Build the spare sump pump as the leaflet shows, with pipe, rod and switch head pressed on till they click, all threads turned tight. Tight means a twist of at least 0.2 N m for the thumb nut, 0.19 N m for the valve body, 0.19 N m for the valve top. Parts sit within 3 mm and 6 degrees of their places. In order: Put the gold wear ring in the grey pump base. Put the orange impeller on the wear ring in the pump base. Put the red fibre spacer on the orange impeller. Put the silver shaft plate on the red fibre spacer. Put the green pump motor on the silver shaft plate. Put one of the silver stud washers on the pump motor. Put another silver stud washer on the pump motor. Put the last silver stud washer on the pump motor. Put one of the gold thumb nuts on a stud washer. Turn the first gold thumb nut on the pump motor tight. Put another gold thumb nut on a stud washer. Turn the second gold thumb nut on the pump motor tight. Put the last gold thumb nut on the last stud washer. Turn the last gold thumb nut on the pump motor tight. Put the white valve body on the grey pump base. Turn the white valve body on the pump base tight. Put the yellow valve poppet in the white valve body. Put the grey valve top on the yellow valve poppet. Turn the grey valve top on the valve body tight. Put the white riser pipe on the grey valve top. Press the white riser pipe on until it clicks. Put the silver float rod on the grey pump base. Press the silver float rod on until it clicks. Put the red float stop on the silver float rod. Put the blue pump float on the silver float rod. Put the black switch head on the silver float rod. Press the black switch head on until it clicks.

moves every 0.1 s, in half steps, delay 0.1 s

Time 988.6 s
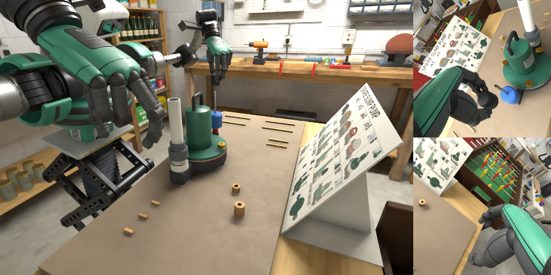C526 R474534324501600500594499465062t515508625i523585626m507586626r490540566l479539560e377529332 L511543462500600501461499592025t514475624i524433625m507435625r490457556l478458551e484536553

L496512472500508500500t502486497i499507499m499506498
L499512492
Li499508498
L498500502498500498500
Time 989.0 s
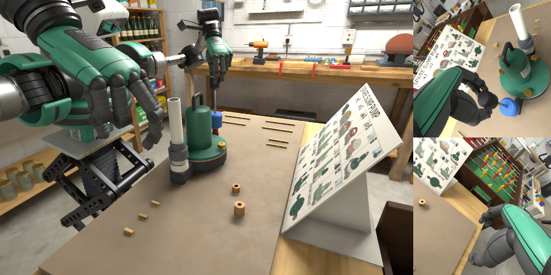C526 R474534324501600500594499465062t515508625i523585626m507586626r490540566l479539560e377529332 L510544457500600501466499594026t515475624i524432626m506435625r490457556l478458551e486537550

hold
L500500500
hold
hold
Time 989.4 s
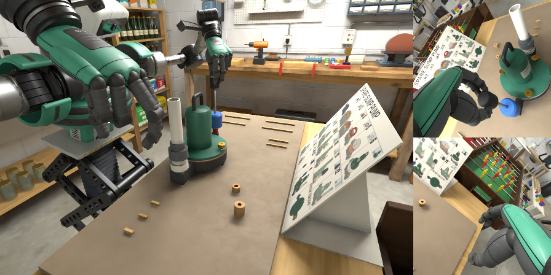C526 R474534324501600500594499465062t515508625i523585626m507586626r490540566l479539560e377529332 L510544457501600500466500594026t515475624i524433625m506435625r490457556l478458551e486537551

L500504500500500502500
L502510500499500504500
L502514500499500504500
L502512500499500504500
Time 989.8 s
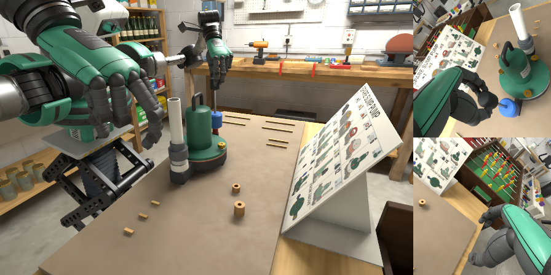C526 R474534324501600500594499465062t515508625i523585626m507586626r490540566l479539560e377529332 L510546457498600500466500594026t515475624i524433625m506435625r490457556l478458551e486538552

L500510500
L500510500
L498508500
L498506500t502485496
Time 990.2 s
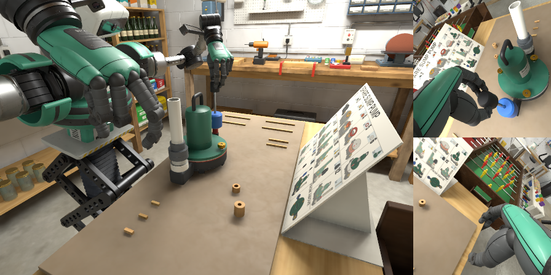C526 R474534324501600500594499465062t515508625i523585626m507586626r490540566l479539560e377529332 L510548457497600499466500594026t515475624i524433625m506435625r490457556l478458551e485538552

L500506500t502482495i499509497m500507497
Lt502480495i499510497m500508497
Lt502480494i498511497m500509497
Lm500508497
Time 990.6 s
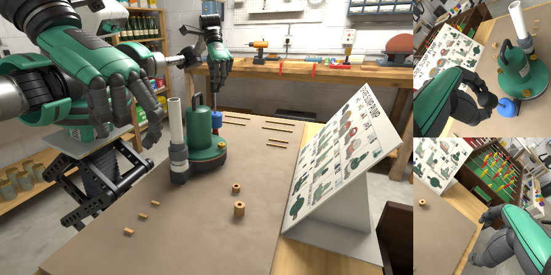C526 R474534324501600500594499465062t515508625i523585626m507586626r490540566l479539560e377529332 L510548457497600499466500594025t515475624i524433625m506436625r490457556l478458551e485538552

hold
L500510500
L500514500t502485496i499508498m500506498
Lt500495499i500503499m500502499
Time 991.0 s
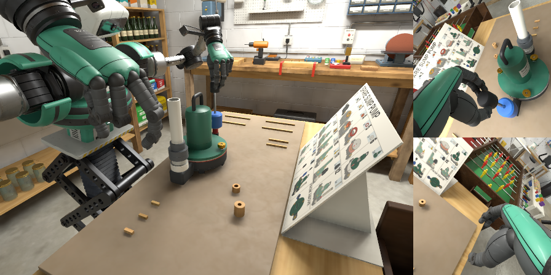C526 R474534324501600500594499465062t515508625i523585626m507586626r490540566l479539560e377529332 L510549457498600499466500594025t515475624i523433625m506436625r490457556l478458551e485538552

L500510500t500501500i500499500m500499500
Lt500501500
Lt500501500i500498500m500498500
Lt500502500i500497500m500497500
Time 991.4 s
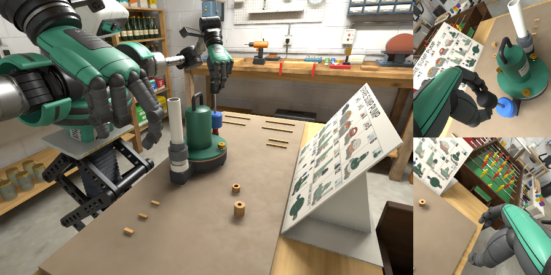C526 R474534324501600500594499465062t515508625i523585626m507586626r490540566l479539560e377529332 L510550457497600499466500594029t514477624i524431625m506434625r490457556l478458551e485539553

Lt500504500i500496500m500496500
hold
Lt500501500m500495500r500501504l501502502
Lt501500500r500501503l500501503
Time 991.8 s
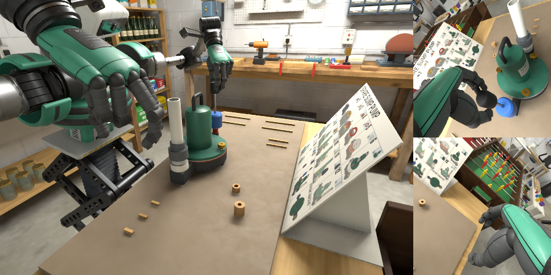C526 R474534324501600500594499465062t515508625i523585626m507586626r490540566l479539560e377529332 L510550457497600499466500594037t514480624i524427625m506430625r490458556l478458551e484539553

L500500500t501502500i500497500m500495500r500502507l501502506
L500508498497500496500t501504500i500496500m500495500r500501504l500501504
L497522496493500493500
L499540496482500491500r500500502l500500502
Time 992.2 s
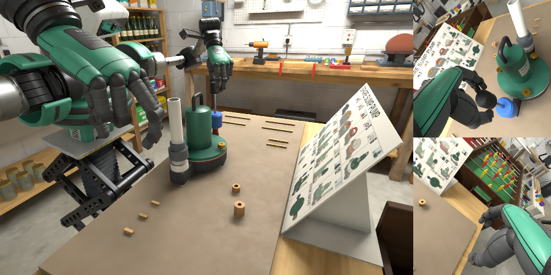C526 R474534324501600500594499465062t515508625i523585626m507586626r490540566l479539560e377529332 L510553456500600497466503594044t515483624i524424625m506423625r490459562l478460556e483539555

L503552495474500490500r500500502
L505554495472500490500r500500502
L503550493472500490500r500500502l500500501
L501538496481500493500
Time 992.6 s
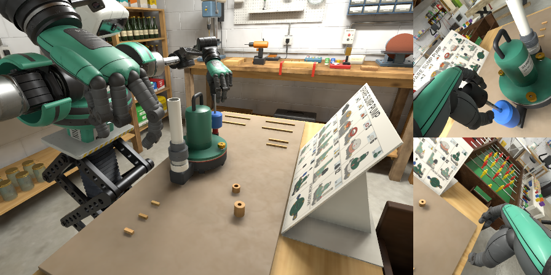C526 R474534324501600500594499465062t515508625i523585626m507586626r490540566l479539560e377529332 L512564454508597478468523592046t515484624i524423625m506423625r490459564l478460558e472540564

L500526498
L500524500l501500501
L500530502
L500536502500500502500l501501501
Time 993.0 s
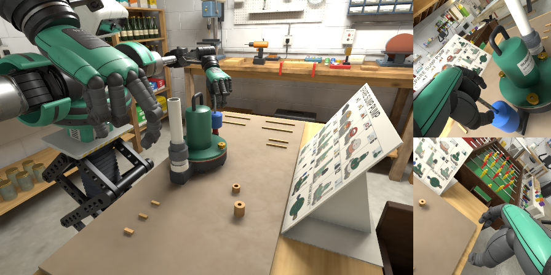C526 R473534324501600500594499465062t515508625i523585626m507586626r490540566l479539560e377529332 L512566453510596474468528591046t515484624i524423625m506423625r490459565l479460559e470540565

L500540502
hold
hold
hold
hold
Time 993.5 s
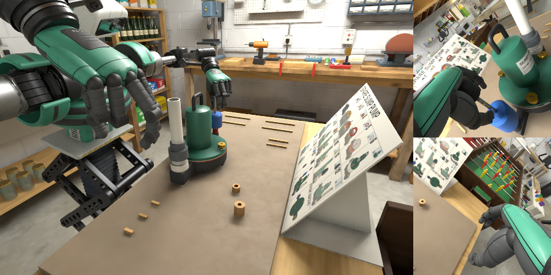C526 R473534324501600500594499465062t515508625i523585626m507586626r490540566l479539560e377529332 L512567453510596474468528591046t515484624i524423625m506423625r490459566l479461560e470540565

L501536504
L502538502
hold
L501540504
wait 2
L501528504
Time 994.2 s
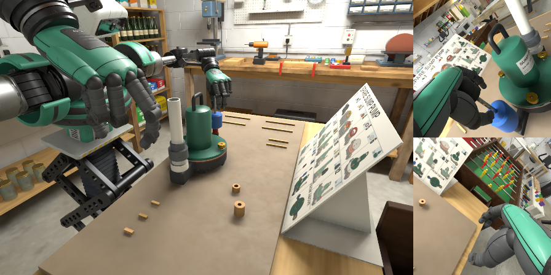C526 R473534324501600500594499465062t515508625i523585626m507586626r490540566l479539560e377529332 L512567453510596474468528591046t515484624i524423625m506423625r490459566l479461560e470540565

L501516504
L502496502502500502500
L500472502504500501500
L499452504513500504500
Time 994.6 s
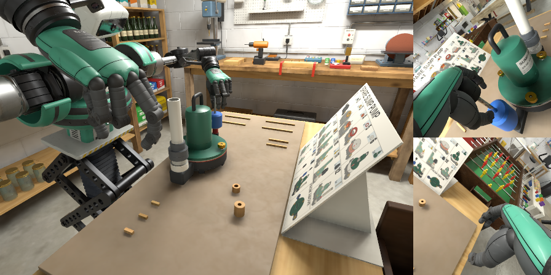C526 R474534324501600500594499465062t515508625i523585626m507586626r490540566l479539560e377529332 L512566454508597476468525591046t515484624i524423625m506423625r490459566l479461560e471540565

L495444505523500507500t500498500i500502500m500502500
L495448505528500508500t500497500i500501500m500501500l500500499e548494460
L495456505526500508500r500500499l500499498
L497466505519500507500t500500501r500500501l500499500
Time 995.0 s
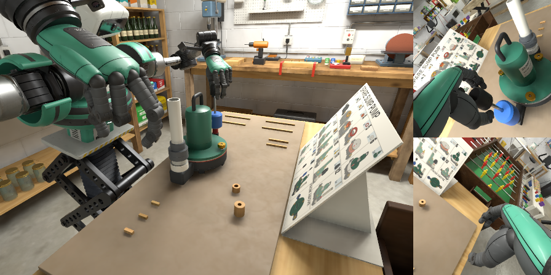C526 R474534324501600500594499465062t515508625i523585626m507586626r490540566l479539560e377529332 L511555456503600492467509594043t515482624i524424625m506424625r490459566l479461559e481539557

L497478505513500504500t500498500i500501500m500501500r500500499l500500499
Lt500499500r500500501l500501501
L498496500502500500500t500497499r500501500
L500500500t500498500i500501500r500500499l500500499
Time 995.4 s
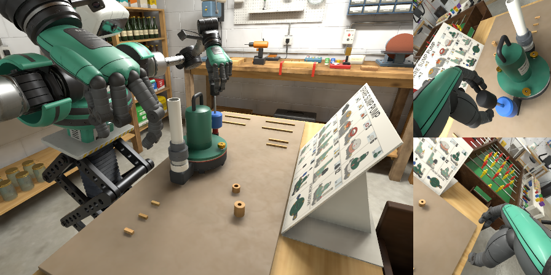C526 R474533324501600500594499465062t515508625i523585626m507586626r490540566l479539560e377529332 L510551457500600500466500594040t516481624i524425625m506425625r490460565l479461559e484538553

Lt499496500i500504500m500504500r500500501l500500501
Li500504500r500500501
Lt500497500i500504500m500504500
Lt500497500i500504500m500504500
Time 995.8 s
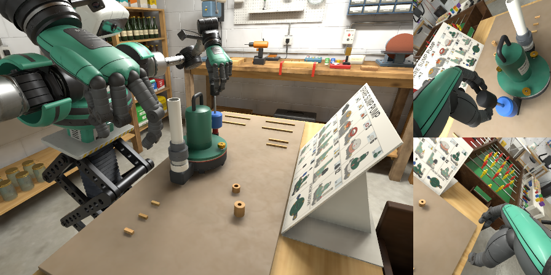C526 R474534324501600500594499465062t515508625i523585626m507586626r490540566l479539560e377529332 L510551457500600500466500594033t515477624i524429625m506428625r490460566l478461560e484538553

Lt500497500i500504500m500504500
Lt500501500i500504500m500504500
Lt500502500i500499500m500504500
Lm500504500
Lt500497500i500502500m501500500r500500499l500500499
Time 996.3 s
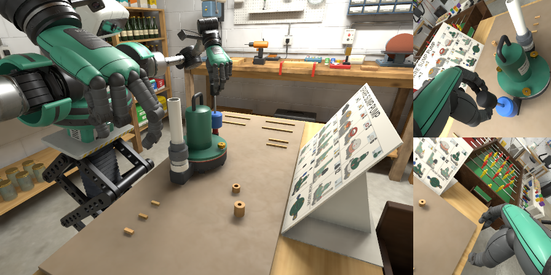C526 R474534324501600500594499465062t515508625i523585626m507586626r490540566l479539560e377529332 L510551457500600500466500594030t515477624i524431626m507433625r490460566l478461560e484538553

Lr500500498l501499498
Lr500500497
Lm499501500l501499498
L500498500r500499498
L500494500l500500499
L500490500l500500499
L500490500t500496499i500503499m500502499
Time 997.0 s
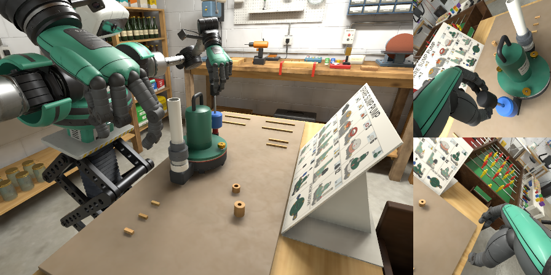C526 R474534324501600500594499465062t515508625i523585626m507586626r490540566l479539560e377529332 L510551457500600500466500594029t515476625i524431626m506433625r490459563l479460557e484538553

L498492500
hold
hold
hold
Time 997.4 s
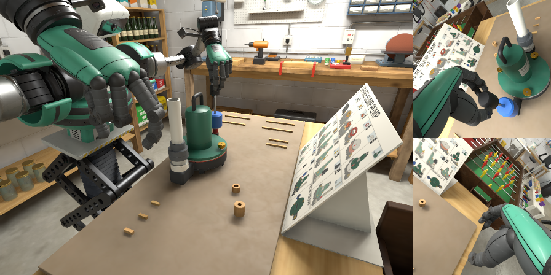C526 R474534324501600500594499465062t515508625i523585626m507586626r490540566l479539560e377529332 L510549457500600500466500594030t514477624i524430626m506433626r490459563l479460557e484538553

Lt501498500i500502500m500501500
Lt500499500i500499500m500500501
Lt500501500m500499500
L500498500t500502500i500498500m500498500
Lt500503500i500498500m500497499
Lt500503500i500497500m500497500
Lt500504500i500495500m500494500r500500501l500500501
Lr500500502l500500502
Lt501502500i499497500m500496500
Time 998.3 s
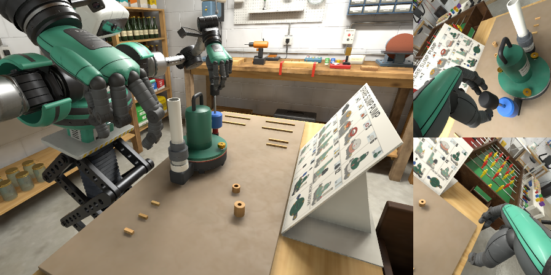C526 R474534324501600500594499465062t515508625i523585626m507586626r490540566l479539560e377529332 L510549456500600500466500594040t514481624i524425626m506427625r490459563l479460557e485538553

Lr500500502
Ll500501501
Lr500501501
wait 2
L500488500
L498474500
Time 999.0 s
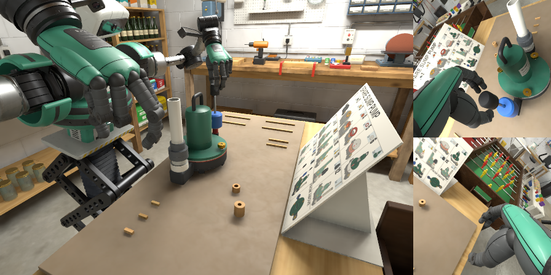C526 R474534324501600500594499465062t515508625i523585626m507586626r490540566l479539560e377529332 L510549457500600500466500594042t515482624i523424626m506425625r490460566l479461559e485538552

L500460500
L504454501500496500500
L520454511500486500500
L538458524500476500500
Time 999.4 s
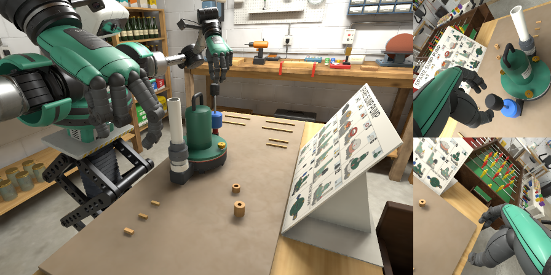C526 R474534324501600500594499465062t515508625i523585626m507586626r490540566l479539560e377529332 L511541457500600500464500593042t515482624i523424626m506425625r490460566l479461559e487536550

L560470537500468500500
L576480545500464500500
L583488550500462500500
L583494550502462500500
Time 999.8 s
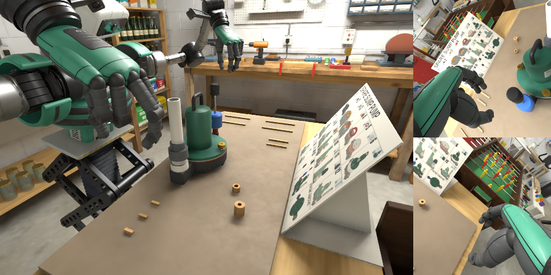C526 R474534324501600500594499465062t515508625i523585626m507586626r490540566l479539560e377529332 L524535466499600500442500582042t515482624i523424626m506425625r490460566l479461559e486535550

L583496550502464500500
L580498548500464498500
L574498543502466498500e502494498
L562500537502470498500e503494495
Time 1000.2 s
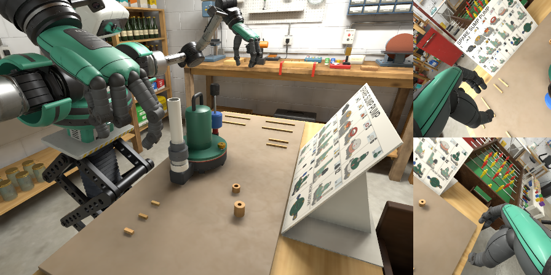C526 R474534324501600500594499465062t515508625i523585626m507586626r490540566l479539560e377529332 L542534477499600499422500563042t515482624i523424626m506425625r490460566l479461559e487534550

L542500524502478498500e503496495
L524500512500486500500
L509498507
hold
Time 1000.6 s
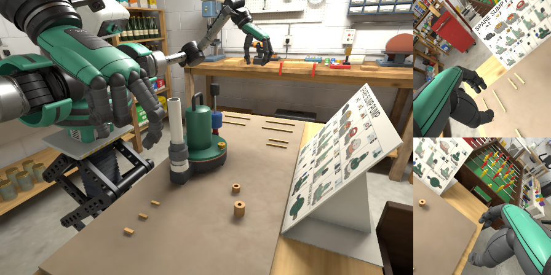C526 R474534324501600500594499465062t515508625i523585626m507586626r490540566l479539560e378529332 L550534481499600500414499551042t515482624i523424626m506425625r490460566l479461559e487534549

hold
hold
hold
hold
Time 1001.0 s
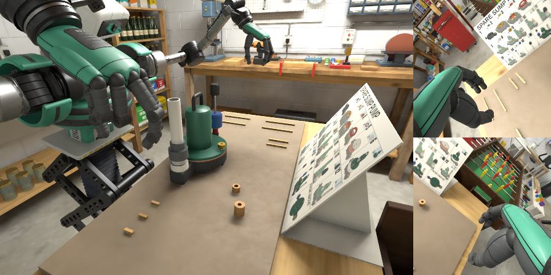C526 R474534324501600500594499465062t515508625i523585626m507586626r490540566l479539560e378529332 L550534482499600500414499551042t515482624i523424626m506425625r490460566l479461559e487534549

hold
hold
hold
hold
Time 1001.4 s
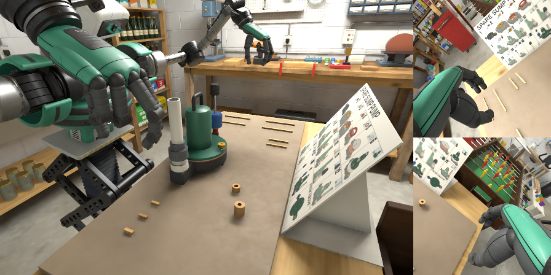C526 R474534324501600500594499465062t515508625i523585626m507586626r490540566l479539560e378529332 L550534482499600500414500551042t515482624i523424626m506425625r490460566l479461559e487534549

hold
hold
hold
hold
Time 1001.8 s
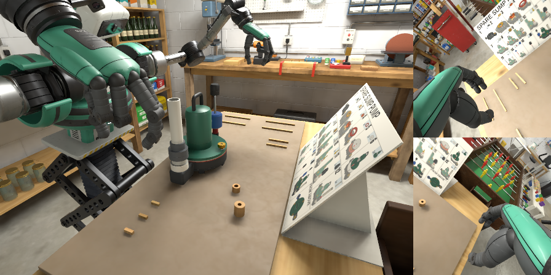C526 R474534324501600500594499465062t515508625i523585626m507586626r490540566l479539560e378529332 L550534482499600500414500551042t515482624i523424626m506425625r490460566l479461559e487534549

done
